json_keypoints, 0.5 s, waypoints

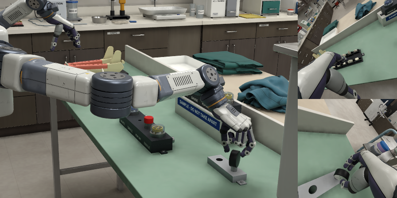R 551 -625 87, 0 0 -100, 39 -92 0, 33, tips 15 23 124, 24 71 125, 6 71 125, -10 40 66, -22 39 59. L 500 228 258, 0 0 -100, -100 0 0, 96, tips 15 12 123, 21 -106 124, 4 -106 125, -13 -107 122, -28 -104 102. Base. Camera -401 -1368 605, 61 73 -30, 77 -64 1
{"right": {"points": [551.1, -625.3, 206.9, 540.5, -600.6, 87.0, 561.0, -649.5, 86.9], "thumb": [14.8, 22.6, 124.2], "index": [23.9, 70.5, 125.3], "middle": [6.3, 70.7, 125.2], "ring": [-10.1, 40.3, 65.8], "little": [-21.7, 39.3, 59.5]}, "left": {"points": [500.1, 228.5, 378.5, 442.0, 228.5, 258.5, 558.0, 228.5, 258.4], "thumb": [15.1, 12.0, 123.1], "index": [21.1, -105.6, 124.2], "middle": [4.0, -106.2, 125.3], "ring": [-12.5, -106.9, 121.5], "little": [-28.1, -104.4, 102.2]}, "base": [0.0, 0.0, 0.000]}

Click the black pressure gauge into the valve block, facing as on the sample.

{"right": {"points": [551.5, -625.3, 184.0, 544.0, -608.0, 64.1, 558.4, -642.2, 64.0], "thumb": [14.8, 28.7, 124.3], "index": [23.9, 60.8, 125.3], "middle": [6.2, 60.9, 125.3], "ring": [-10.2, 40.3, 65.9], "little": [-21.5, 39.3, 59.5]}, "left": {"points": [500.3, 228.8, 378.3, 442.2, 228.7, 258.3, 558.2, 228.8, 258.2]}, "base": [-0.1, -0.2, 0.000]}
